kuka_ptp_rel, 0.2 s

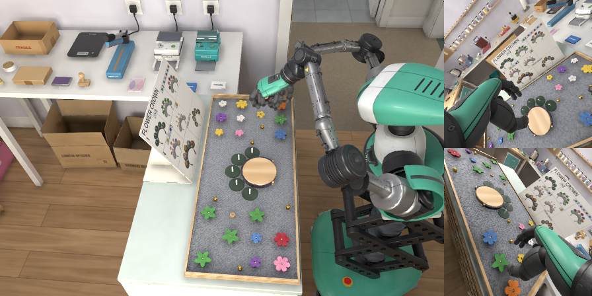R joints -28 88 59 127 99 -68 3, 437 -272 111, 0 1 -100, 82 57 1, 46, tips 15 16 124, 24 77 125, 6 78 125, -10 40 66, -22 39 60. L joints 139 11 -83 81 89 -97 70, 493 -62 305, 0 0 -100, -100 0 0, 46, tips 16 -16 124, 24 -77 125, 6 -78 125, -10 -40 66, -21 -39 60. Torso joints 177. Base. Camera 515 883 1190, 10 -64 -76, -99 -9 -5

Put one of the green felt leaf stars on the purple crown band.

R: PTP_REL {A1 -0.12, A2 0.10, A3 -0.18, A4 0.10, A5 -0.19, A6 0.28, A7 0.15}
R: GRIP(33.4)
R: SET_thumb({thumb_x 0.0, thumb_y -0.5, thumb_z 0.8})
R: SET_index({index_x 0.0, index_y -1.0, index_z 0.7})
R: SET_middle({middle_x -0.3, middle_y -0.7, middle_z 0.7})
R: SET_ring({ring_x 1.0, ring_y 0.0, ring_z 0.8})
R: SET_little({little_x 0.7, little_y 0.0, little_z 0.2})
L: PTP_REL {A1 -0.07, A2 0.17, A3 -0.02, A4 0.15, A5 -0.04, A6 0.04, A7 -0.03}
L: GRIP(35.9)
L: SET_thumb({thumb_x -0.8, thumb_y 1.9, thumb_z 0.8})
L: SET_index({index_x 0.8, index_y 0.6, index_z -0.2})
L: SET_middle({middle_x 0.0, middle_y -0.3, middle_z 0.5})
L: SET_ring({ring_x 0.0, ring_y 0.8, ring_z 0.0})
L: SET_little({little_x 0.0, little_y 0.0, little_z 1.0})
